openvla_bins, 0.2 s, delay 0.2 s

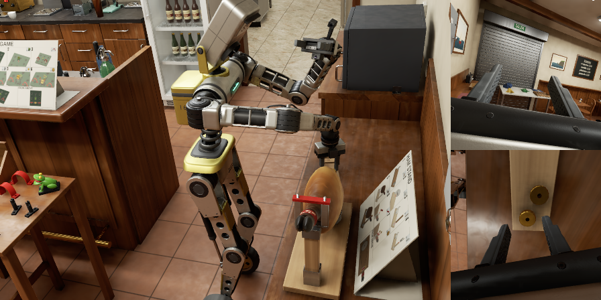R 419 75 1815, 10 84 53, 98 -17 9, 48. L 268 -341 1448, -54 12 -83, -83 -22 51, 70. Base. Camera 1122, -11 -84 -53

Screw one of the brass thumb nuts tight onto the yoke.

129 131 129 128 128 128 111 128 128 128 128 128 128 162 128 128 128
